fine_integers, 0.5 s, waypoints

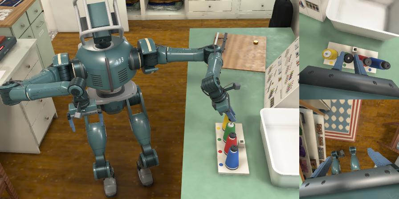R 392 -140 209, 0 0 -100, 0 -100 0, 110. L 484 489 168, 16 48 -86, 94 -34 -1, 29. Base. Camera 1462 -51 1168, -76 14 -63, 23 97 -7
39213,-13973,20949,-31415,-1,3,11000,48447,48871,16769,-22697,-15835,-6004,2873,0,0,0

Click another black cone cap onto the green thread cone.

39214,-13979,20944,-31416,1,3,11000,48310,48842,15536,-22704,-15827,-6002,126,-10,5,-1
